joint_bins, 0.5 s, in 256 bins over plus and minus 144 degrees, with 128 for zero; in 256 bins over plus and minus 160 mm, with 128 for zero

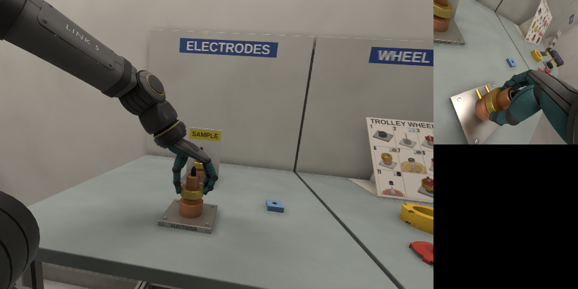R joints 66 -28 50 134 -10 41 57, 364 -119 919, 0 1 -100, 40 -92 -1, 43, tips 13 12 104, 20 67 106, 5 67 106. Torso joints 437. Base. Camera -29 -207 1087, 98 11 -17, 12 -99 9

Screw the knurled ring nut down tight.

168 119 158 106 141 160 161 87 129 134 127 127 125 127 128 125 128 128 128 128 128
